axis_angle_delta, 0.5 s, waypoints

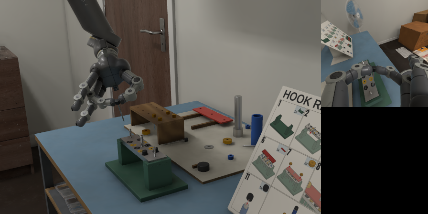R 452 -124 200, -31 -85 -43, -88 42 -20, 7, tips 0 -17 157, 30 100 175, 0 12 159, -30 106 171. Base. Camera -24 -1138 540, 49 82 -31, 85 -53 -5

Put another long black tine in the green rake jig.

position: -2.1 1.0 -2.8; rotation: -0.63 0.76 0.16 23.7; gripper: 0.0; thumb: 0.0 0.3 -0.2; index: 0.0 0.0 0.0; middle: 0.0 -0.5 -0.3; ring: 0.0 0.2 -0.2
